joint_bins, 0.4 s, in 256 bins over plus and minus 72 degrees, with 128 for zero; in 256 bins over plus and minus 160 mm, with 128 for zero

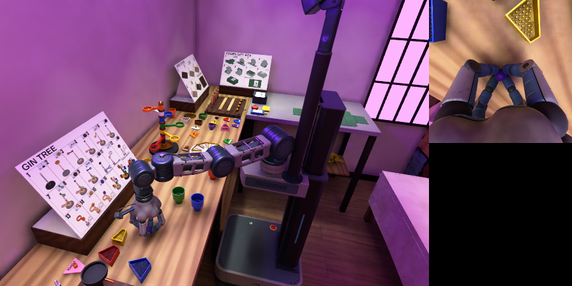R joints -99 60 88 3 -6 89 125, 461 512 24, 0 0 -100, 17 -99 0, 19, tips 0 -18 156, 19 0 157, 0 19 157, -19 0 157. Torso joints 592. Base. Camera 102 1100 802, 17 -84 -51, -97 -23 4

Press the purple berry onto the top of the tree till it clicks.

123 142 109 146 112 129 134 7 128 128 128 129 128 129 128 128 128 128 128 128 128 128 128 128
